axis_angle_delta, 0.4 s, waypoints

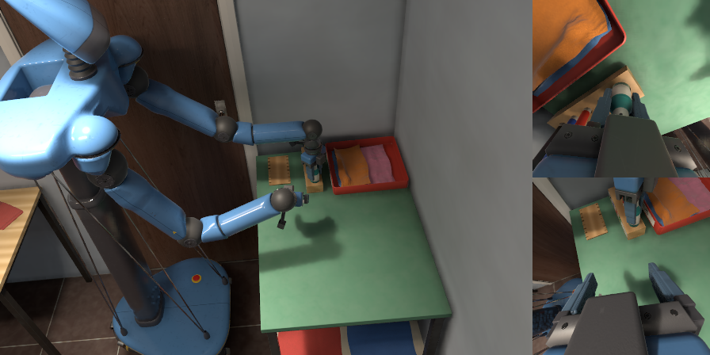R 580 -9 928, 14 70 -71, 98 -19 0, 94. L 677 179 855, 0 0 -100, -71 -70 0, 35. Base. Camera 582 -1229 2217, -5 72 -69, 99 -4 -11

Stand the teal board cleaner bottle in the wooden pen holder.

right position: 0.1 0.0 0.0
left position: 0.0 0.0 -0.1; rotation: -0.82 -0.53 0.24 0.1; gripper: 4.6
base: 0.0 0.0 0.0
